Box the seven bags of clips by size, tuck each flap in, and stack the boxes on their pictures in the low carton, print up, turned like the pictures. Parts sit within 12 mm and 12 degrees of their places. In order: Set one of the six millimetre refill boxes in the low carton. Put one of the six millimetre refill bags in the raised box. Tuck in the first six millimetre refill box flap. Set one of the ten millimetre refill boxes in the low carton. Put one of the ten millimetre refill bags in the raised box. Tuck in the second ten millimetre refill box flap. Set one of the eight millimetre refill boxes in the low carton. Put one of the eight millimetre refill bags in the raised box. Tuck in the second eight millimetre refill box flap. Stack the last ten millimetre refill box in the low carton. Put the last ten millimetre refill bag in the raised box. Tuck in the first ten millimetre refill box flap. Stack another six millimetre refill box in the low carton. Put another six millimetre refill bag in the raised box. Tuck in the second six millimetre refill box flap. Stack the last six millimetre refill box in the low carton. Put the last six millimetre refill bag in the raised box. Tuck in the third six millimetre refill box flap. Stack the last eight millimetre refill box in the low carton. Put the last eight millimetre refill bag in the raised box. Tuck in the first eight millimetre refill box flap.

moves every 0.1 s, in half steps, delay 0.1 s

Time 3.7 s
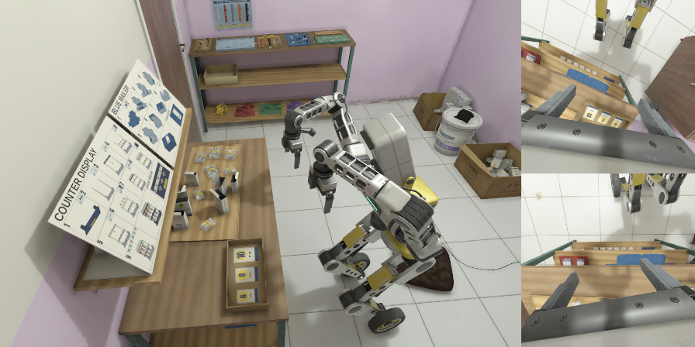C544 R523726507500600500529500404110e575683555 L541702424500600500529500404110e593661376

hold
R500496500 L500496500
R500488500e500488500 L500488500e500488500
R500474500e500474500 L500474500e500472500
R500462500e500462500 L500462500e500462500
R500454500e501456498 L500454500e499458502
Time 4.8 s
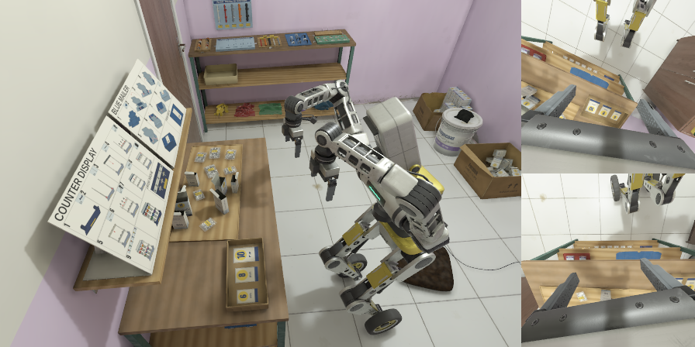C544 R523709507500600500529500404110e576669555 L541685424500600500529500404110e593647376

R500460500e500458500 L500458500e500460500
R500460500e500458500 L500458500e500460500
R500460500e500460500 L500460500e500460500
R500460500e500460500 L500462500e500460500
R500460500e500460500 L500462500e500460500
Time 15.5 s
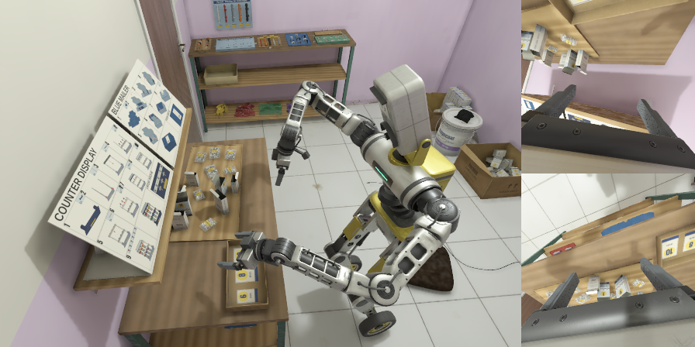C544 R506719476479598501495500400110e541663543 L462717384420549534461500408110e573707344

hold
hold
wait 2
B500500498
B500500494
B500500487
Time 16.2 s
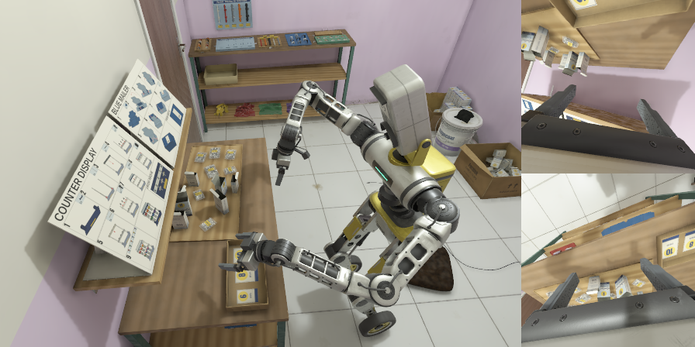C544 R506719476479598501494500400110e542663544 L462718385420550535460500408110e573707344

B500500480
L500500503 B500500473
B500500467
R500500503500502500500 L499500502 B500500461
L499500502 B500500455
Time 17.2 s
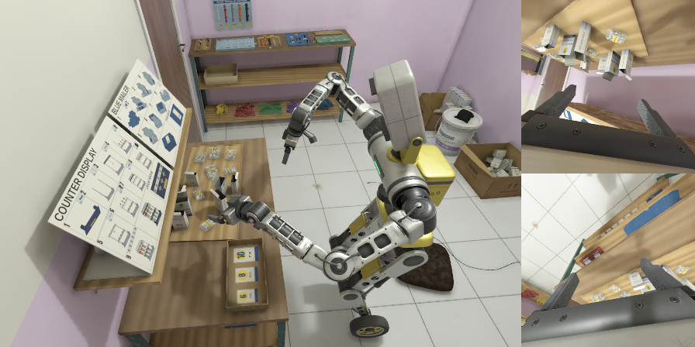C544 R522719512481598508462500408110e577663565 L450717440436550558433500426110e542707366

L500500503 B500500427
R502500501 B500500424
B500500421
B500500419
B500500417
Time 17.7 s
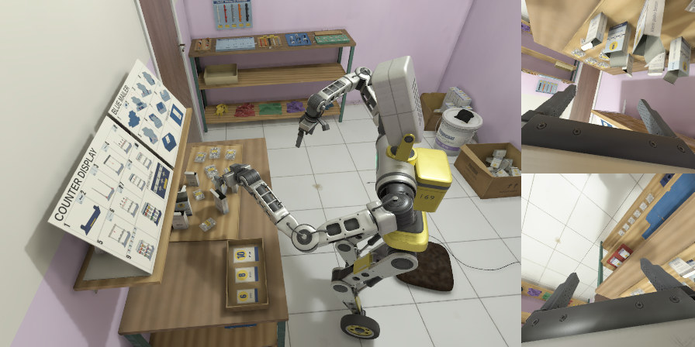C544 R545719539484598513437500422110e613663573 L455718490455550574414500448110e522707393

B500500415
L500500500498502499500 B500500415
B500500415
L500498500500500500500 B500500415
B500500416
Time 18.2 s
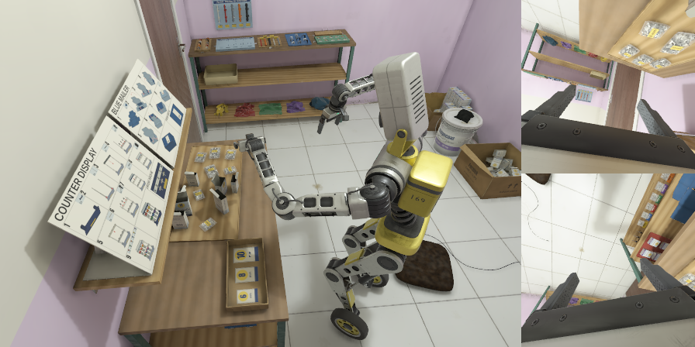C544 R578719559489598518416500446110e654663570 L477717542482550584402500479110e510706428

B500500418
B500500420
B500500422
B500500425
B500500428
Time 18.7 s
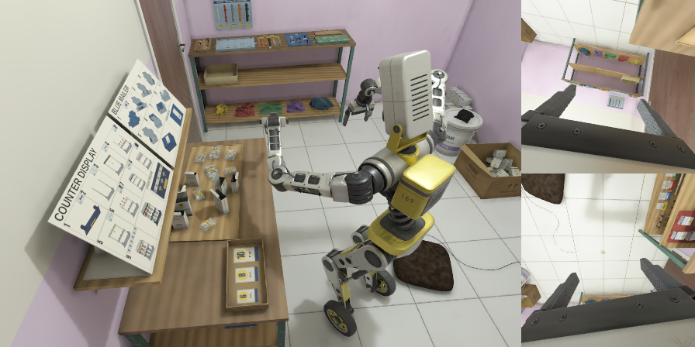C544 R613719568494598520403500474110e689663555 L512717581507550586400500509110e510706463

B500500432
B500500437
L498500499 B500500442
B500500446
R499500502 B500500452
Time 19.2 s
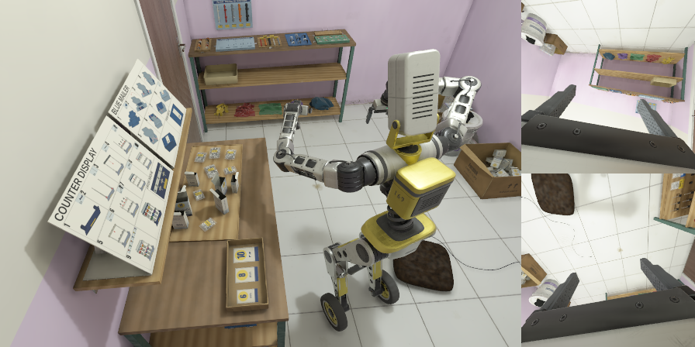C544 R642719567499598521400500497110e712663537 L546717603527550582405500531110e516706489

B500500458
L498500499 B500500463
R498500499 B500500469
L498500499 B500500476
B500500483
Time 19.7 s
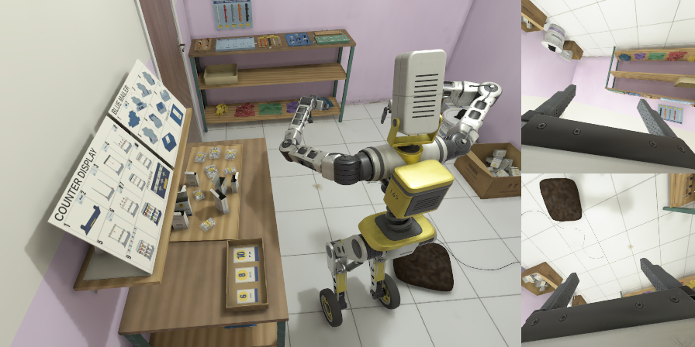C544 R657719563502598521401500510110e723663525 L567717611538550578410500544110e522706502

R497500500 L497500498 B500500489
B501500496
B507500499
B519500500
B534500499
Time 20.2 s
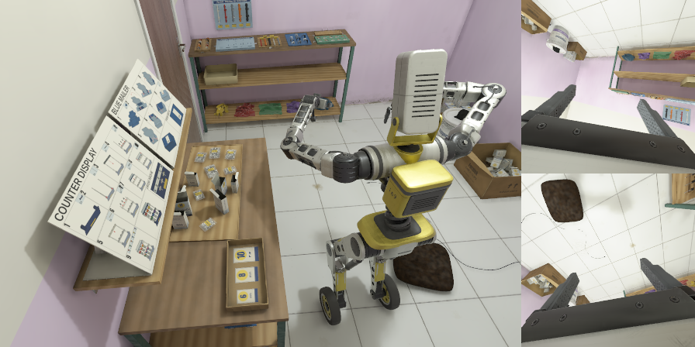C544 R658719564502598521401500512110e724663524 L569717614539550577411500545110e523706505

B547500499
L499504504 B555500499
B560500499
B561500499
B559500499
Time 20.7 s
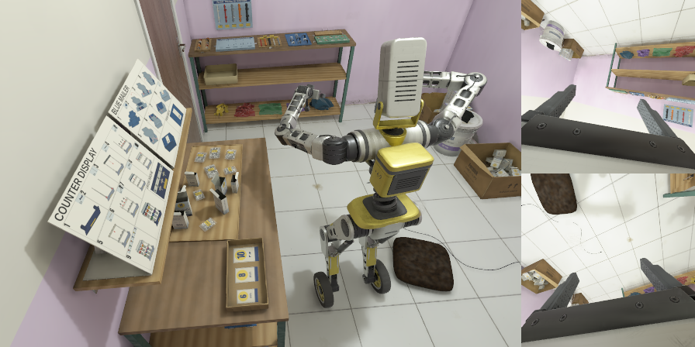C544 R652719591502598521401500513110e718663548 L563717641539550577411500546110e517706530

B554500499
B545500499
B534500499
B520500499
B507500500
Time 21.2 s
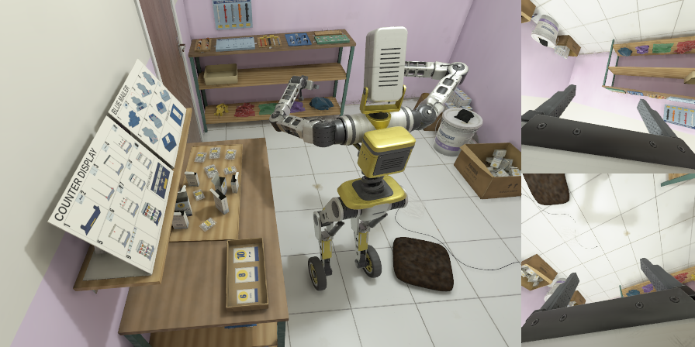C544 R647720616503598521401500513110e712663574 L558718666540550577411500546110e512706557

B500500504
B500500509
B502500514
B503500519
B504500524
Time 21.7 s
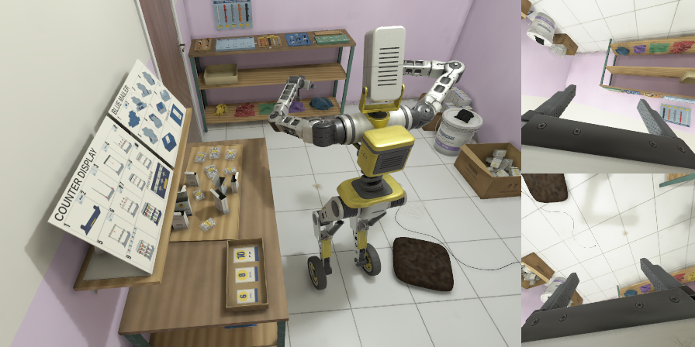C544 R643719618502598521400500510110e710663579 L553718665537550578410500543110e510706556

R500500500500498500500 L498500499500498500500 B505500529
R499500502 L497500500 B506500534
B506500539
B507500544
R498500499 L498500499 B508500548
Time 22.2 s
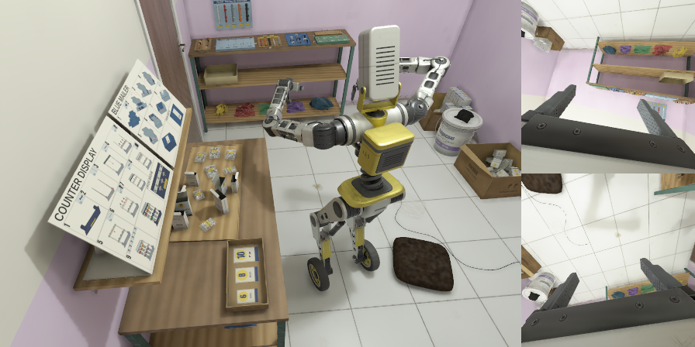C544 R626719624499598521400500495110e696663596 L529717658525550583404500529110e502706544

B508501553
B509501557
B509501561
B510500564
L500500500 B510500568
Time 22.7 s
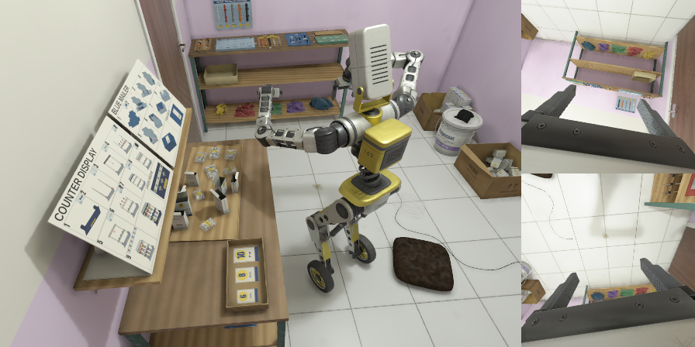C544 R596719629494598520404500473110e672663617 L495718641507550586400500508110e493706523

B511501571
L498500499 B512501574
B512501576
B512501579
R498500499 B512501581
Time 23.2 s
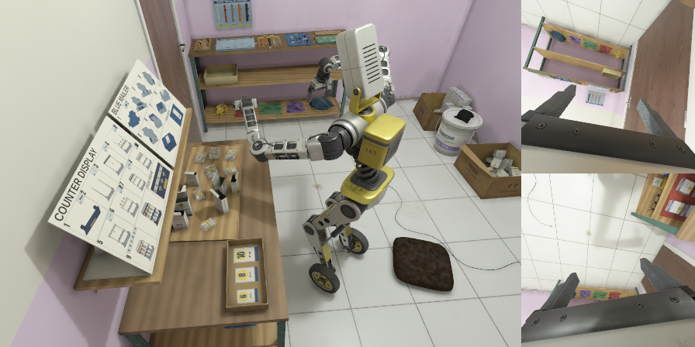C544 R559719626489598518415500447110e634663635 L458717609482550585402500479110e489706495

B513501583
B513501584
B513501585
B513501586
B513501586
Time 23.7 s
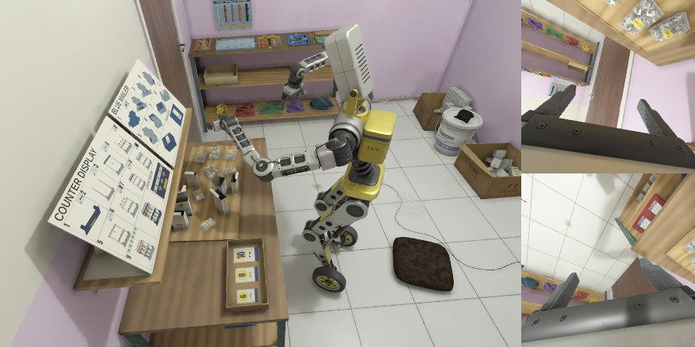C544 R519719609484598513436500423110e588663642 L429717561456550575414500450110e495706464

B514501587
B514501587
B513501586
B513501585
B513501584
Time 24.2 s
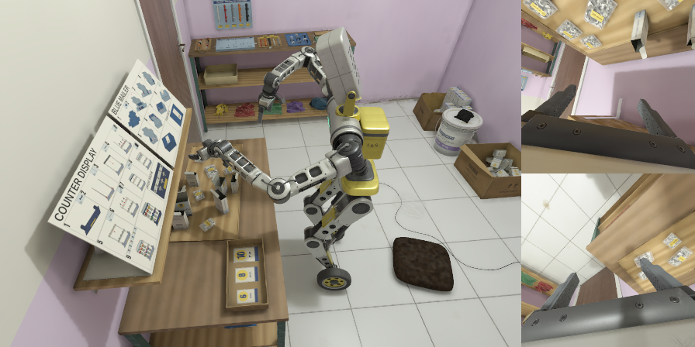C544 R489720584481598508461500408110e550663637 L417718512437550559432500427110e506706440

B513501582
B512501580
B512501578
B512501576
B511501574
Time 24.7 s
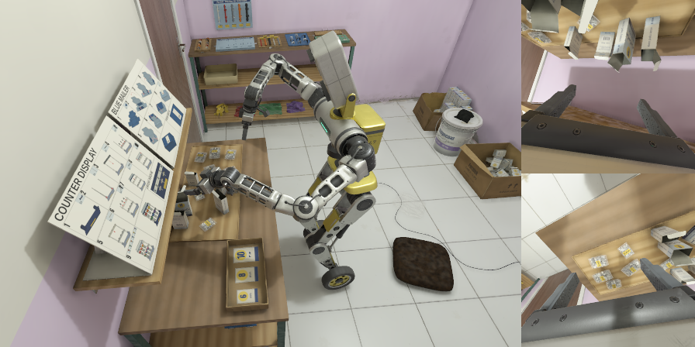C544 R466719546479598501494500400110e502663613 L421717455421550535460500408110e532706414

B511500571
R502498501 B510500567
B510501563
B509501560
R500500500 L500500500 B509500556
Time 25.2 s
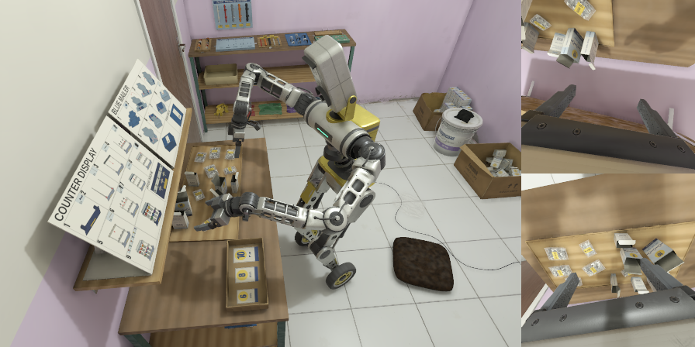C544 R458719514480598496519500402110e476663588 L437718414415550514484500401110e554706402

B508500552
B507500547
B506500543
B506500538
L499500502 B506501533
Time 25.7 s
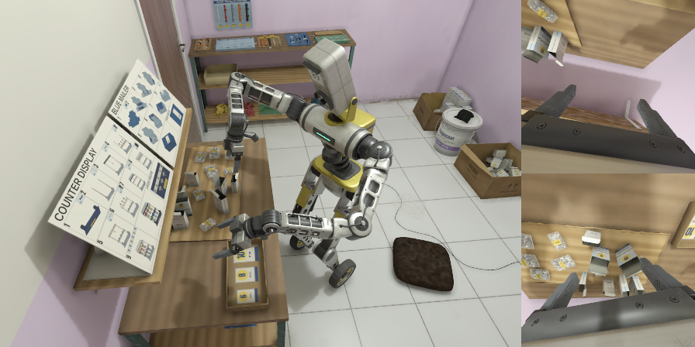C544 R456719491481598493536500407110e461663567 L453717389414550499501500400110e571706398

R499500502 B505501528
B503500523
B502500518
R500500503 L498498503 B502500513
B502500508
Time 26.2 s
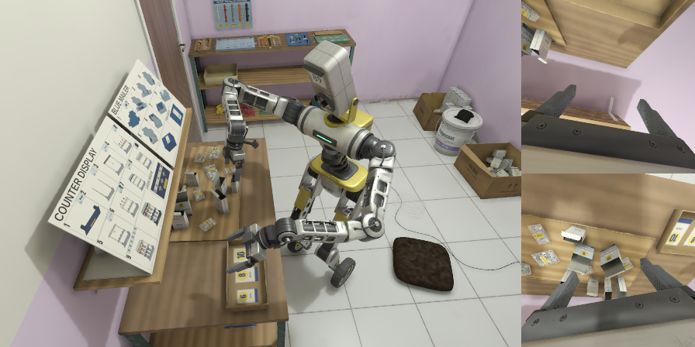C544 R457719481481598491543500410110e456663557 L462717379414550492509500400110e579706397

hold
hold
hold
hold
R499508512500502500500
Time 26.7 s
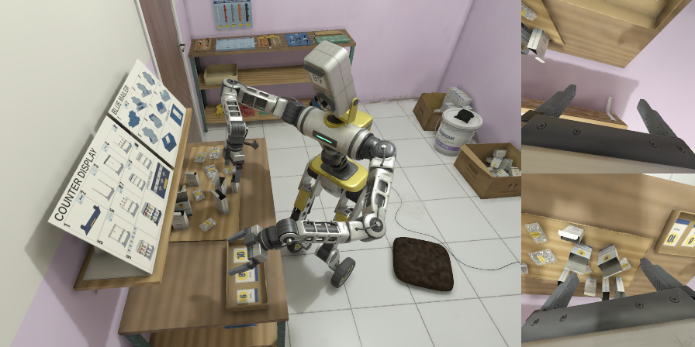C544 R457719480481598491543500410110e456663556 L463717378414550491510500401110e579706397

R500518527500508500462
R502530556500526497500
R505542579501544496500
R505550594501556496500
R505556594502558497500
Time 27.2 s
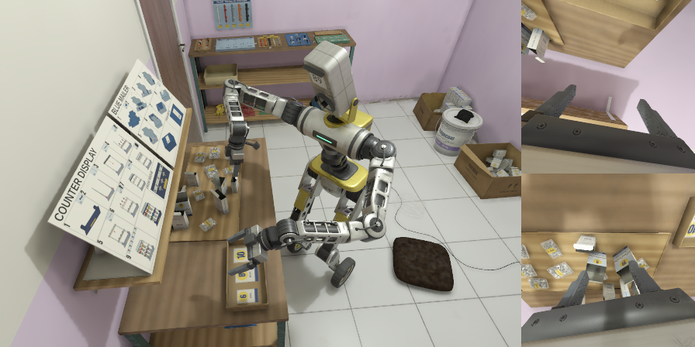C544 R458727493481598495521499402072e457668565 L463717378414550491510500401110e579706397

R500564569502546497500
R495566538501528498500
R494554515501514498500
R494538505
R496520499
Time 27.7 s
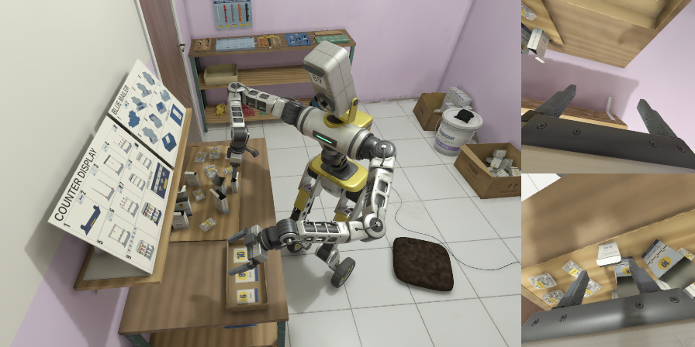C544 R457742506483599502490500400072e460678577 L463717378414550491510500401110e579706397

hold
hold
R500498500
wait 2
R497520498
R493540495500502503500
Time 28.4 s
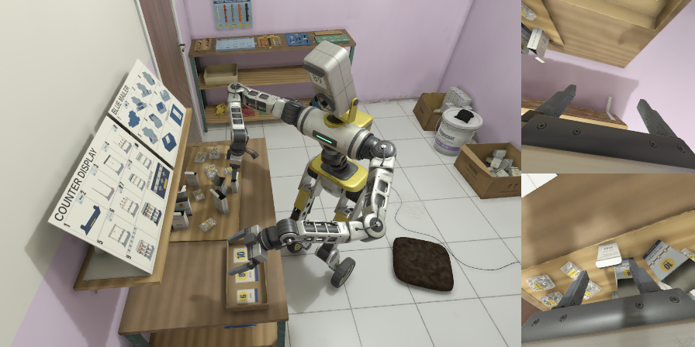C544 R457744506483599501491500400072e460679577 L463717378414550491510500401110e579706397

R491554496
R490554497
R492540501
R496522502
hold
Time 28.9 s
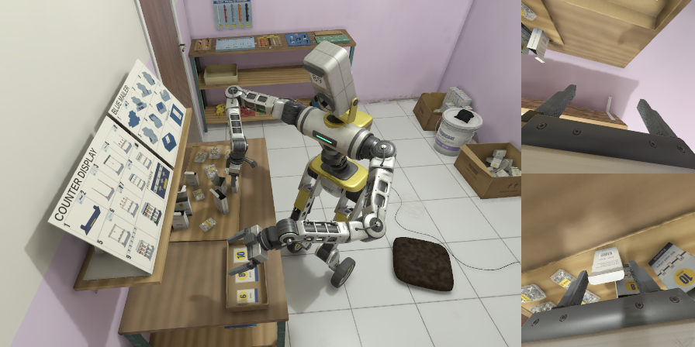C544 R454756506482598502490500401072e458681573 L463717378414550491510500401110e579706397

hold
R501500498500500500477
hold
R500500500
hold
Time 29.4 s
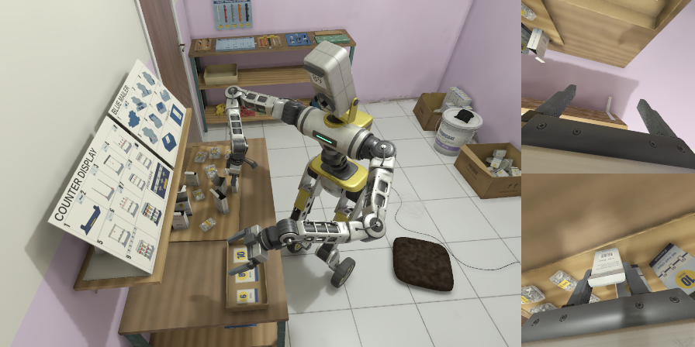C544 R454757506482598502490500401052e458681573 L463717378414550491510500401110e579706397

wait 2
R500482500
R501464498498504499500 L500498503
R503454492493526493500 L504490512
R505452486486552485500 L509480526
R508460481481574479500 L519466550
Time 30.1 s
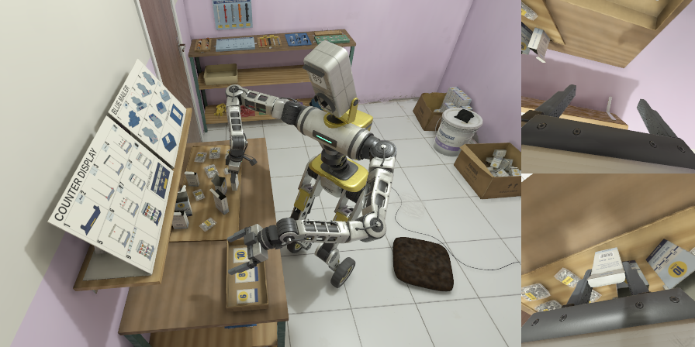C544 R455749505486599500477497403052e459680575 L463716380414550491510500401110e580706396

R510470475480588473500 L529454577500500500462
R512476472483596468500 L540454597
R514478470488596465500e500492497 L544466607
R512480469493596461500 L548482612
R511480466499596460500 L548496615500502500500
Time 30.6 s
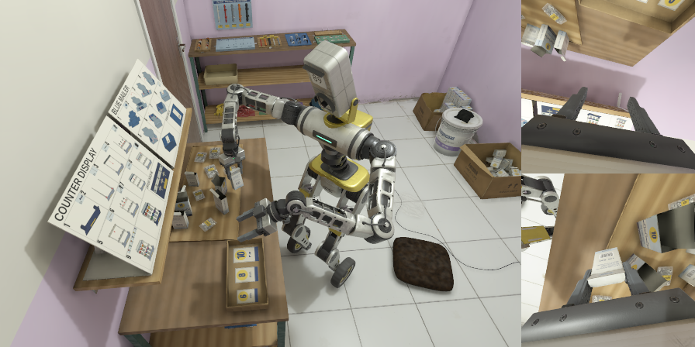C544 R458742498507599489416500446052e459679576 L471706400414550491510500401072e585705394

R513480468503594458500 L546508616494506508500
R513480468507592456500 L541518615488510516500e513536509
R513482468514590453500 L537530614480516528500
R513482468517588451500 L531538612475520536500
R513480468521586449500e494488484 L526546609469520540500
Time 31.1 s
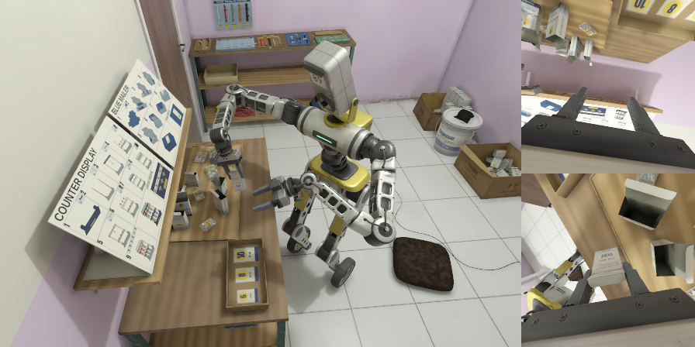C544 R461737490531592477412537529052e458679573 L483709431408538493504492400072e589714396

R511480466525584447500e492490480 L518552606468518541500
R511480466529578445500e492492480 L507558598470516542500
R513480465531572446500e492496477 L494562589471512541500
R513472450526554460500 L475554570475508532500
R514464439518532474500 L455540549482504522500
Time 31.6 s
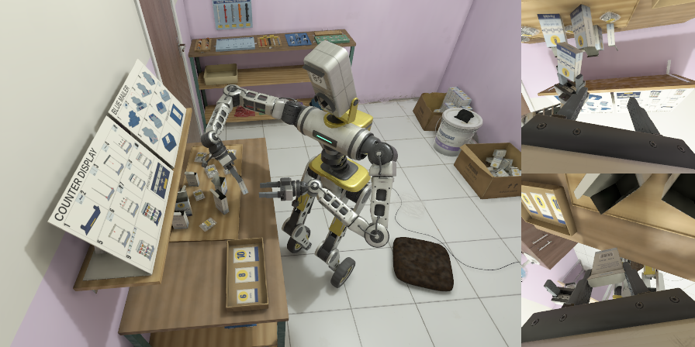C544 R465730479554577465488548587052e455676565 L486726461400499503497463407072e596745418

R513466443509516487500 L438520525489502512500
R509476460 L430504512
R505486479 L439494503
L456494500
L477498498
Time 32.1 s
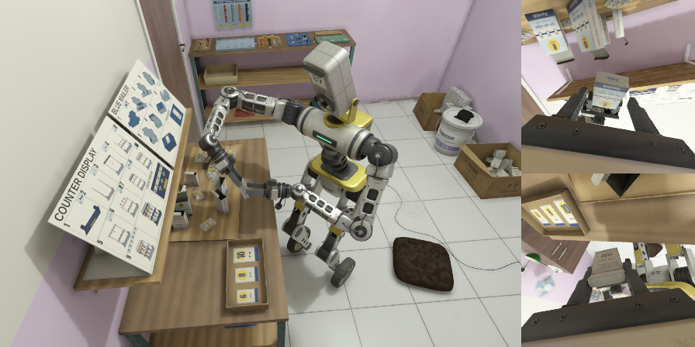C544 R467724468556574464501543590052e453673558 L471729466401491505499456410072e586748426

hold
L500500500
hold
L500500500500500500477
hold
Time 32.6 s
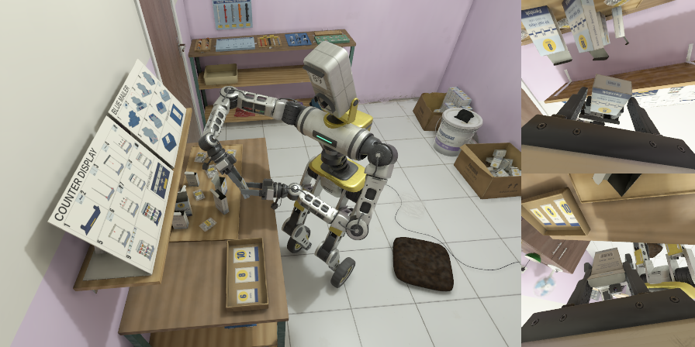C544 R467724468556574464501543590052e453673558 L468729466400492505499456410071e583747426

hold
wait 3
R500500500500500500517
hold
hold
hold
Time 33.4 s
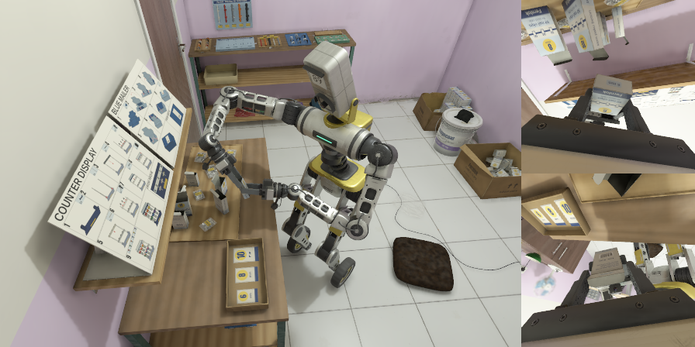C544 R467724468556574464501543590069e453673558 L468729466400492505499456410051e583747426

R498494503
R491482509
R482464519
R471442531
R465438546 L495498497
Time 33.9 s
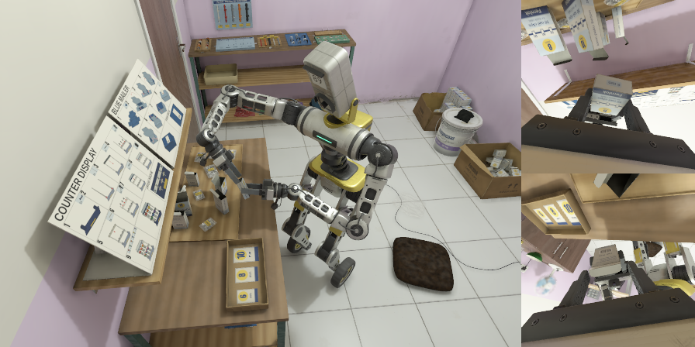C544 R465718471556574464501543590069e454673560 L468729466400492505499456410051e583747426

R468454566 L486498488e489488492
R477484584500500500495 L473498476511496495500
R484516602 L463498466530486482500
R490542611 L461500462546476474500
R496558610502498501500 L465502463554470472500
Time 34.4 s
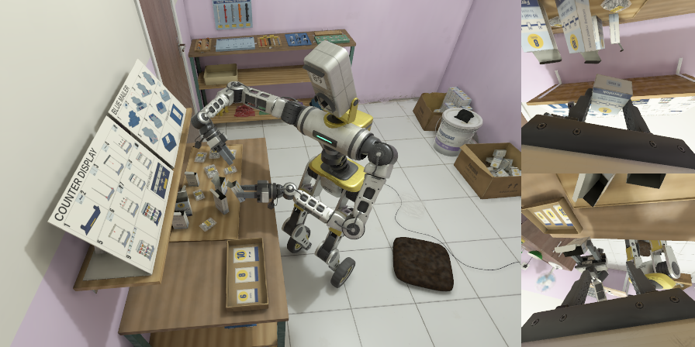C544 R458713493556574463501544590064e459676575 L462728460400500498502470405051e579744425

R498568606505496513500 L471504468549472476500e454496531
R497578605512494538500 L478502475532480483500e465492522
R493584603517490559500 L484498484516488492500e478494514
R491586599521488567500 L493500493507494497500e491498506
R488588597523486568500e584556557
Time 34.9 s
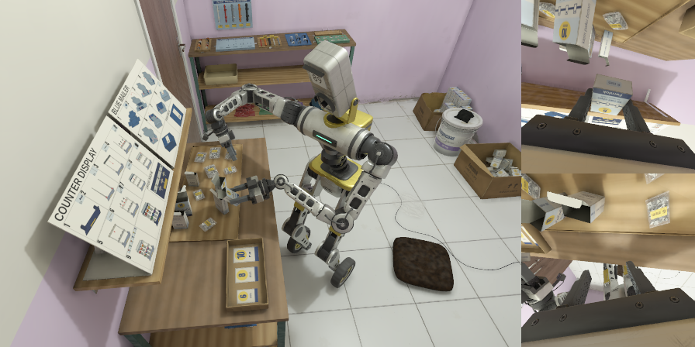C544 R457734522531591473484533593064e474690596 L455728454403519482518499402051e569743432

R485590594526486567500e592548553 L501500498
R487584581526488557500e583530542
R488576558519492538500e558512526
R487564532511496523500e530500514
R490550515e504496501
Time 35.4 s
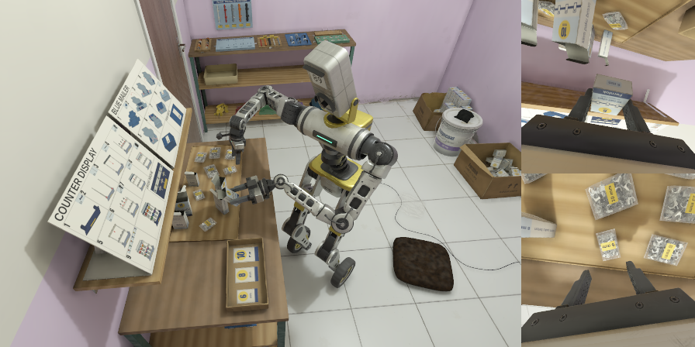C544 R453757542485599493465501594064e497700609 L456728453404519481519500402051e568743432

R493532503e494496498
R496514499e495502497
R500504500e500500500
hold
hold
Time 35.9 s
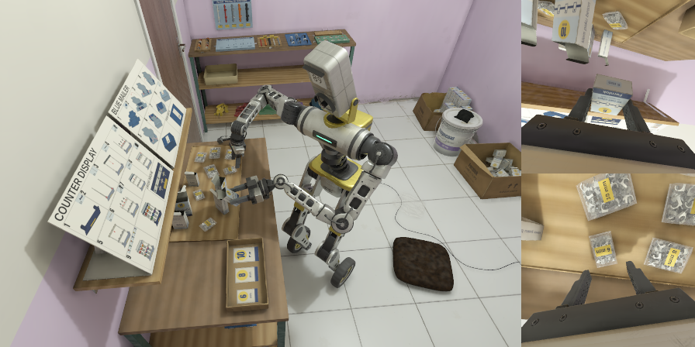C544 R452762543484598494465500594064e496700609 L456728453403518481519500402051e568743432

hold
R496512495
R494528491
R492538494e473474493
R494538498e471470489
R497528498e477478491
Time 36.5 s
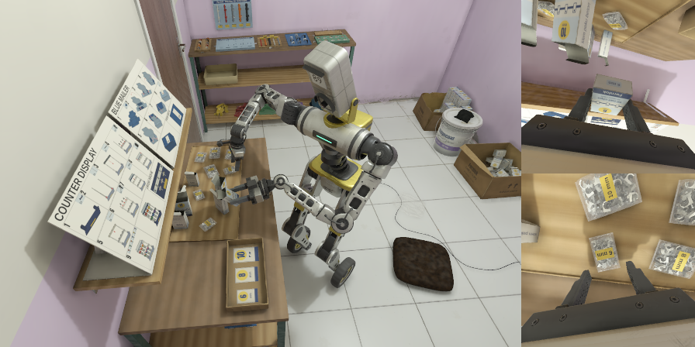C544 R451767542484598494465500594064e492697608 L456729453404519481519500402051e568743432

R497514498e486486495
R498504499e496492499
Re500500500
R500500500
R500502500500500500474
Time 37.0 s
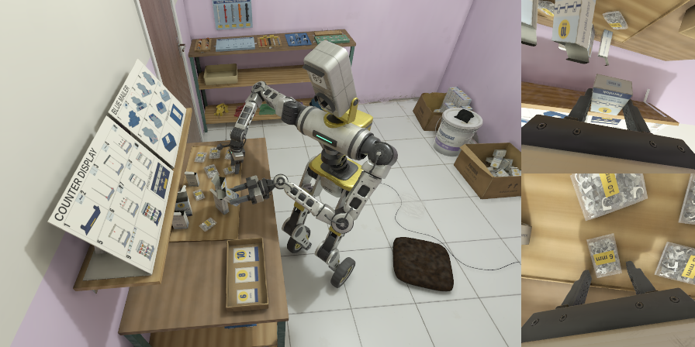C544 R451771541484598494465500594064e489694606 L456728453403518481519500402051e568743432

R500500500
hold
hold
hold
hold
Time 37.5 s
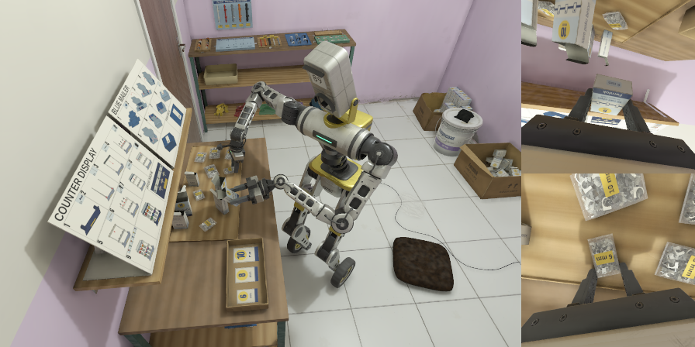C544 R451771541484598494465500594041e489694606 L456728453403518481519500402051e568743432

R500484500
R500462497502498501500
R498430486502486504500
R496406468505468506500
R491400447512440514500e463498479
